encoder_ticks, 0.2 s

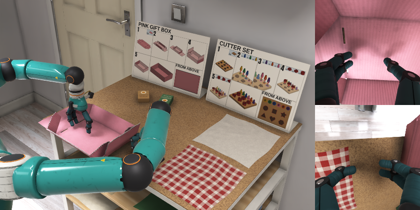R joints 105 86 -71 94 113 -79 -59, 541 -293 51, 0 29 -96, 0 96 29, 47, tips 0 -32 129, 12 31 131, -12 32 131. L joints 114 48 -72 92 -88 93 -19, 534 61 32, 0 1 -100, 1 -100 -1, 74, tips 0 48 146, 12 -43 147, -12 -43 147. Torso joints 343. Base. Camera -197 -973 897, 65 55 -53, 65 -76 0
3239,3029,1238,3122,3328,1152,1381,47,0,-32,129,12,31,131,-12,32,131,3350,2590,1234,3098,1047,3103,1828,74,0,48,146,12,-43,147,-12,-43,147,343,0,0,2048

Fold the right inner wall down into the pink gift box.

3238,3028,1238,3121,3328,1153,1380,47,0,-32,130,12,31,131,-12,32,131,3361,2595,1243,3098,1059,3112,1847,75,0,48,146,12,-46,147,-12,-45,147,343,0,0,2048
